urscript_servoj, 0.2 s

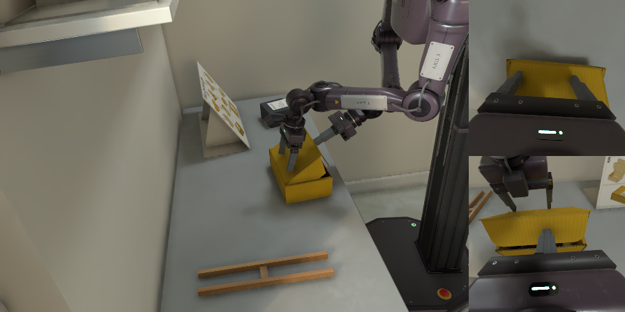R joints 0 19 -82 88 60 -21 22, 366 15 132, 87 19 -46, 22 -98 0, 0. L joints 3 -3 -29 83 40 -73 2, 478 87 114, 24 5 -97, 22 -98 0, 100. Torso joints 887. Base. Camera 474 1177 850, 13 -83 -54, -99 -7 -13
servoj([0.0037, 0.3403, -1.4285, 1.5444, 1.0491, -0.3689, 0.3797]) # right
rq_move(255) # right
servoj([0.0581, -0.0534, -0.5014, 1.4569, 0.6908, -1.2805, 0.0341]) # left
rq_move(24) # left
set_torso([0.887])
set_base([0.000, 0.000, 0.0000])

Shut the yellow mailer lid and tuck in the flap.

servoj([0.0103, 0.2974, -1.4351, 1.4183, 1.0751, -0.2330, 0.4434]) # right
servoj([0.0559, -0.0562, -0.4979, 1.4491, 0.6865, -1.2771, 0.0344]) # left
set_base([0.000, 0.000, 0.0002])
